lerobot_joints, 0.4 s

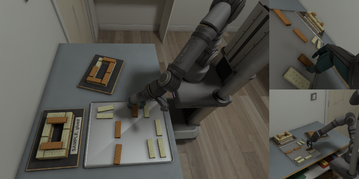R joints -36 9 7 121 -54 34 88, 412 233 34, 1 0 -100, 100 -6 1, 19, tips 13 17 105, 13 61 106, 5 37 63. Torso joints 470. Base. Camera 472 525 631, -9 -54 -83, -100 7 6
{"j1.pos": -36.1, "j2.pos": 8.6, "j3.pos": 7.2, "j4.pos": 121.4, "j5.pos": -54.4, "j6.pos": 34.4, "j7.pos": 88.3, "grip.pos": 24, "thumb_x.pos": 12.6, "thumb_y.pos": 17.1, "thumb_z.pos": 104.5, "index_x.pos": 13.1, "index_y.pos": 61.3, "index_z.pos": 105.7, "middle_x.pos": 4.8, "middle_y.pos": 36.7, "middle_z.pos": 62.6, "t1.pos": 469.5, "forward.pos": 0.0, "left.pos": 0.0, "turn_left.pos": 0.0}

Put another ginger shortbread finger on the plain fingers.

{"j1.pos": -36.4, "j2.pos": 9.4, "j3.pos": 6.8, "j4.pos": 122.4, "j5.pos": -57.0, "j6.pos": 32.8, "j7.pos": 91.1, "grip.pos": 24, "thumb_x.pos": 12.7, "thumb_y.pos": 16.9, "thumb_z.pos": 104.5, "index_x.pos": 13.0, "index_y.pos": 61.4, "index_z.pos": 105.7, "middle_x.pos": 4.8, "middle_y.pos": 36.6, "middle_z.pos": 62.6, "t1.pos": 469.5, "forward.pos": 0.0, "left.pos": 0.0, "turn_left.pos": 0.0}
